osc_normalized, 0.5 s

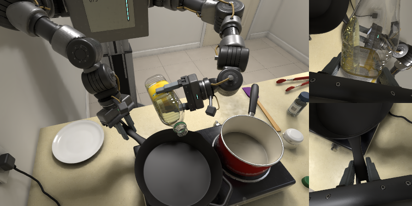R 669 -33 130, 34 25 -91, 60 -80 0, 27. L 637 97 215, -20 -93 -32, -20 -28 94, 77. Camera 1037 -44 656, -66 18 -73, 27 96 -1

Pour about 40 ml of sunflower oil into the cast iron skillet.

[0.000, 0.000, 0.000, 0.000, 0.000, 0.000, 0.73, -0.022, 0.001, 0.003, -0.005, 0.257, 0.001, -0.24]
